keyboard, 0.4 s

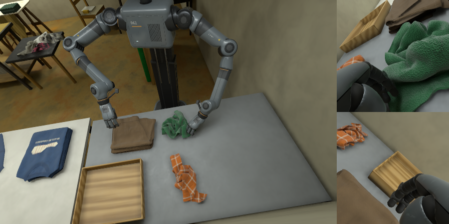R -413 792 491, 0 100 1, 24 1 -97, 44, tips 17 16 124, 26 77 125, 6 78 124, -15 77 121. L 73 973 504, -1 100 -2, 79 2 61, 38, tips 17 -20 124, 26 -74 124, 6 -74 124, -15 -74 121. Base. Camera 999, -9 82 56, 99 10 0

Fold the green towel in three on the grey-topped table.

L> f2 x1
